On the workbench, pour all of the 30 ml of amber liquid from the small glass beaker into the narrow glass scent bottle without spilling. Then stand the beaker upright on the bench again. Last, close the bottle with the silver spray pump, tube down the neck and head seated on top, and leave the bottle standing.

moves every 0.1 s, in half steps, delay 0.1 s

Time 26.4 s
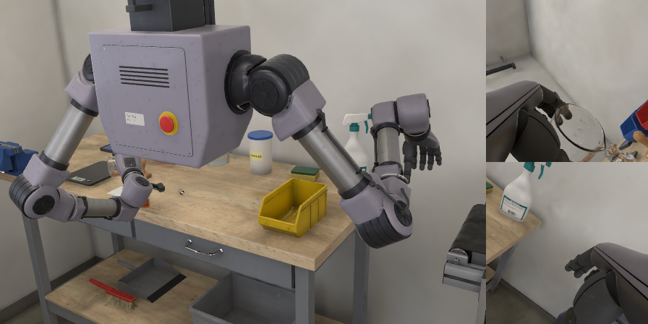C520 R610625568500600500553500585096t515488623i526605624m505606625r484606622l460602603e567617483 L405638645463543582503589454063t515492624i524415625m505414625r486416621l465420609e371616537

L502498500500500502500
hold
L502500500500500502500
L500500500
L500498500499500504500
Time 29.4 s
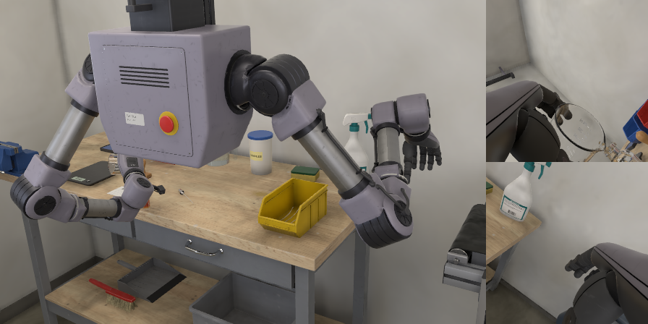C520 R610625568500600500553500585096t515488623i526605624m505606625r484606622l460602603e567617483 L406637645459540582496589454063t515492624i524415626m505414625r486416622l465420609e372616537

Li500518498r499505500
L500498502500500502500i500518498r499505499
L500498500500500502500i500518498r499505499
L502500500500500502500i500518498r499505499
L502500500500500502500i500518498r499505500
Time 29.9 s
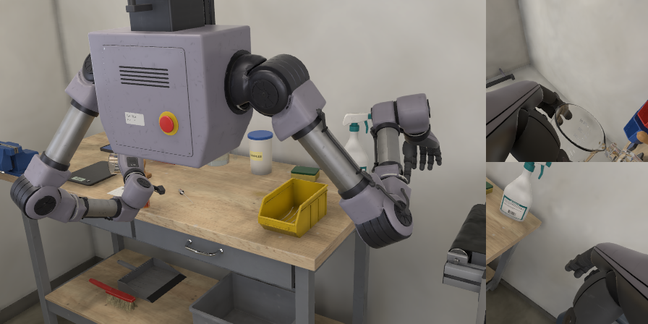C520 R610625568500600500553500585096t515488623i526605624m505606625r484606622l460602603e567617483 L406637645458539582494589455063t515492624i524415625m505414625r486416621l465420609e372617537

L502500500500500502500i500518498r499505500
L500500500500500502500i500518498r499505500
L500500500500500502500i500518498r499505500
L500498500500500502500i500518498r499505500
L500498500500500502500i500518498r499505500
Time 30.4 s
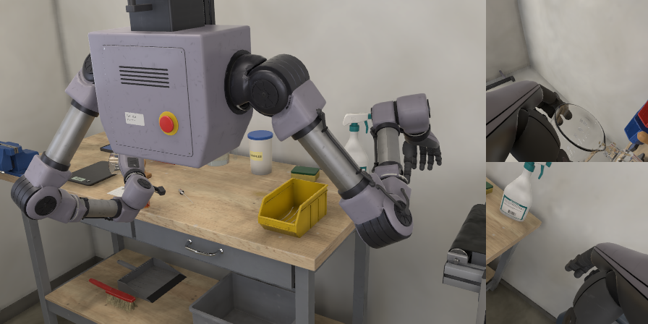C520 R610625568500600500553500585096t515488623i526605624m505606625r484606622l460602603e567617483 L406637645458538582493589455063t515492624i524415625m505414625r486416622l465420609e372617537

L500500500500500502500i500518498r499505499
Li500518498r499505499
L502500500498500502500i500518498r499505499
L502498500499500504500i500518498r499505500
L502498500501500504500i500518498r499505500
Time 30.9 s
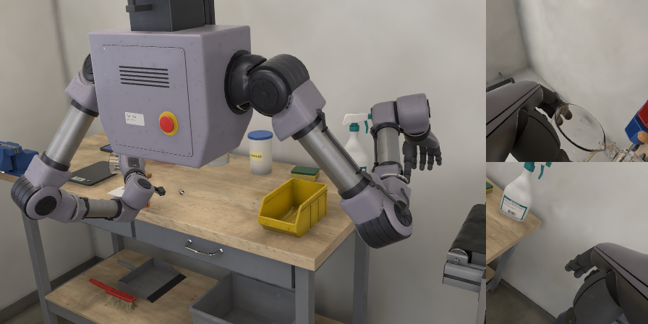C520 R610625568500600500553500585096t515488623i526605624m505606625r484606622l460602603e567617483 L406637645457538582491589454063t515492624i524415625m505414625r486416621l465420609e372617537

L500500502501500504500i500518498r499505500
L500500502501500504500i500518498r499505500
L502498500501500504500i500518498r499505500
L502498500501500504500i500518498r499505499
Li500518498r499505499
